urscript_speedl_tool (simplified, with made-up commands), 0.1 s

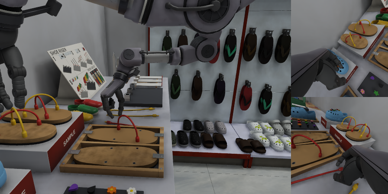R -122 347 766, 18 95 -24, -83 2 -55, 11, tips 15 28 124, 22 65 126, 5 44 74, -11 40 66, -27 38 59. L -243 135 352, 19 97 -15, 91 -23 -35, 27, tips 15 -26 124, 22 -68 125, 5 -68 125, -11 -40 66, -27 -37 60. Base. Camera 390, 0 34 94, 100 0 0

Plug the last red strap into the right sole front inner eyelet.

right: speedl(in_tool([-0.010, 0.031, -0.050, 0.11, -0.41, -0.68]), a=5)
right: rq_move(224)
right: set_thumb([0.000, 0.000, 0.000])
right: set_index([0.000, 0.000, 0.000])
right: set_middle([0.000, 0.000, 0.000])
right: set_ring([0.000, 0.000, 0.000])
right: set_little([0.000, 0.000, 0.000])
left: speedl(in_tool([0.000, 0.000, 0.000, 0.00, 0.00, 0.00]), a=5)
left: rq_move(182)
left: set_thumb([0.000, 0.000, 0.000])
left: set_index([0.000, 0.000, 0.000])
left: set_middle([0.000, 0.000, 0.000])
left: set_ring([0.000, 0.000, 0.000])
left: set_little([0.000, 0.000, 0.000])
set_base([0.000, 0.000, 0.00])
